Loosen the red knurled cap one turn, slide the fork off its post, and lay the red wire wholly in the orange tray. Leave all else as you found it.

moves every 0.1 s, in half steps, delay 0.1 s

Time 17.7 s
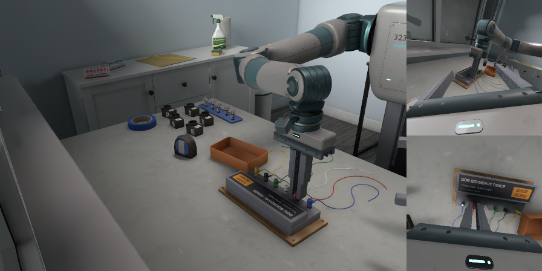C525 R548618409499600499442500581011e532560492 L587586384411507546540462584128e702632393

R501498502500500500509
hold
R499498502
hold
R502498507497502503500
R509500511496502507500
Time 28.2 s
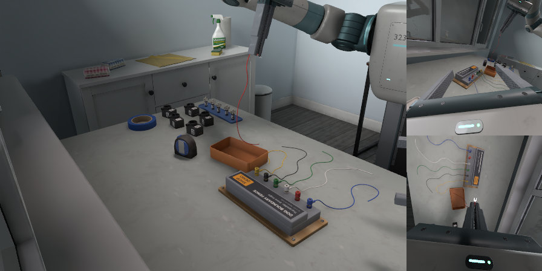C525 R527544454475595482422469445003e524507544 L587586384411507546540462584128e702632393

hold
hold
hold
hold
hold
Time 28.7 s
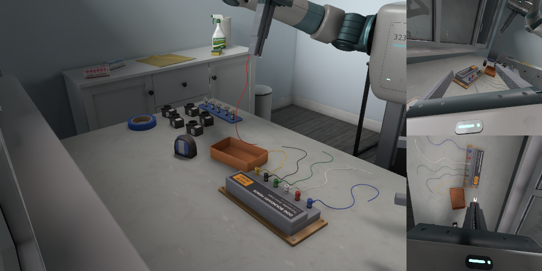C525 R527544454475595482422469445003e524507544 L587586384411507546540462584128e702632393

hold
hold
R504504501
R504512499
R507526498
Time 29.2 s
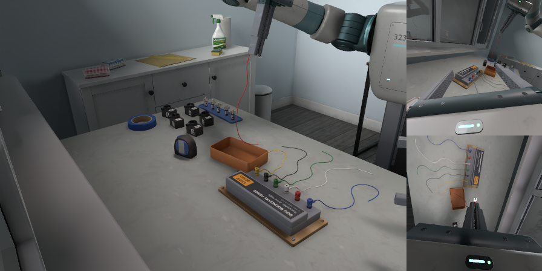C525 R527544454475595482422469445003e524507544 L587586384411507546540462584128e702632393

R507538496
R509552498
R509562498500498500500
R510570503500496500500
R509572506502494501500e488536507
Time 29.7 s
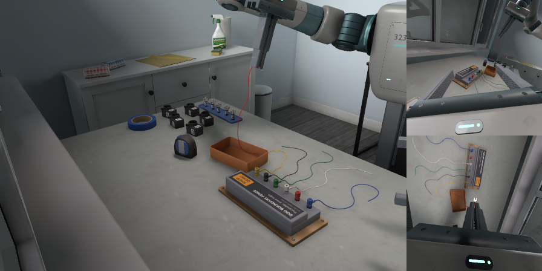C525 R528553453475595482423469445003e523511544 L587586384411507546540462584128e702632393

R506572510502492501500e489534511
R505572514504490501500e489532516
R502570517504488501500e489536516
R501570521504486501500
R496566522503486503500
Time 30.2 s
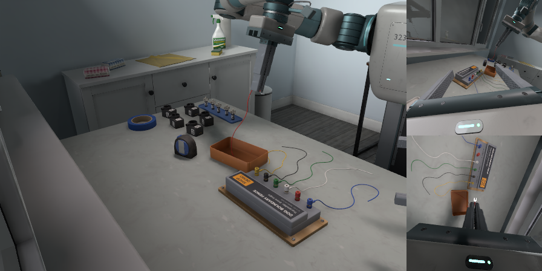C525 R529569455475595483426470439003e520518547 L587586384411507546540462584128e702632393

R496566524503484503500
R495564526503484503500
R493564527503484503500
R491564526503484503500
R489564526505484504500
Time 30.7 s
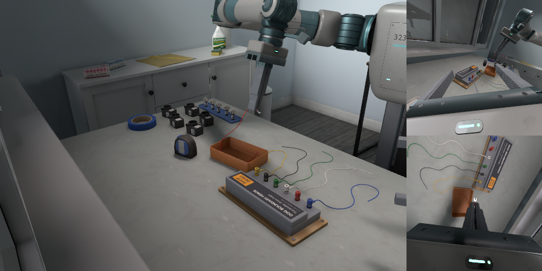C525 R528584460475595482435470430003e518527552 L587586384411507546540462584128e702632393

R489562526505482504500
R489560526505482504500
R487560525503482503500e500526529
R485560525503484503500e500524529
R483560524503484503500e501526525
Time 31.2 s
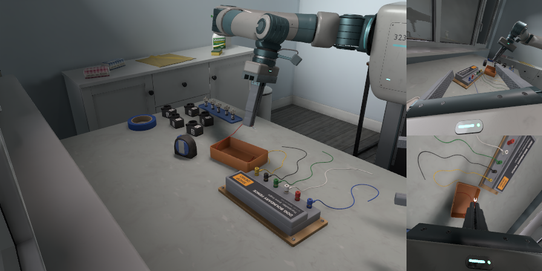C525 R525598465475595482445471422003e518535559 L587586385411507546540462584128e702632393

R484558521503484503500e500532523
R483560518503484503500
R484560514503486503500
R485558510503488503500
R488556505503490503500
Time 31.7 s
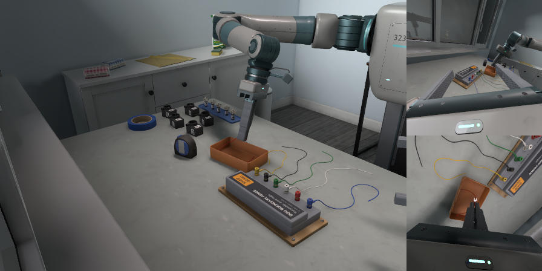C525 R521611469476595482455473415003e518541564 L587586385411507546540462584128e702632393

R497550497501490502500
R503546490502492501500
R511536484502494501500
R517526482
R521514483499498502500
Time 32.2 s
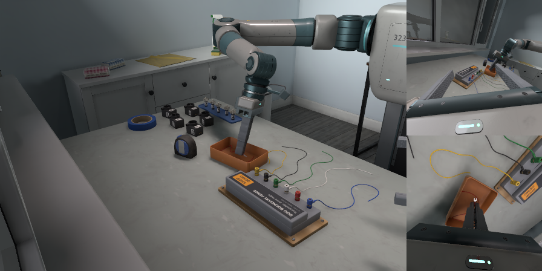C525 R520623469476595483462474411003e517546562 L587586385411507546540462584128e702632393

R518506488
R512500495
R507498498
hold
hold
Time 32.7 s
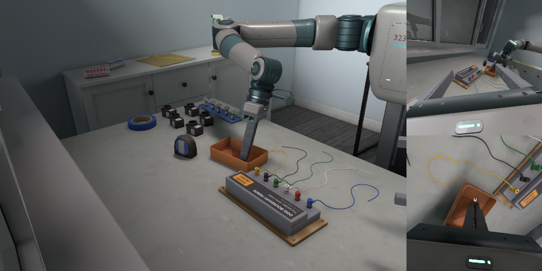C525 R523625466475595482462474411003e517547559 L587586385411507546540462584128e702632393

hold
R502498501500500500515
hold
hold
hold
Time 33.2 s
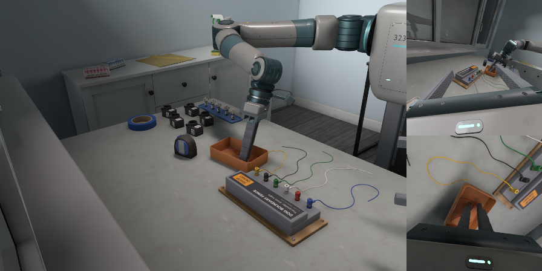C525 R523625466475595482462474411018e517547559 L587586385411507546540462584128e702632393

R501496502
R500492506
R499484512
R500474516
R501464519
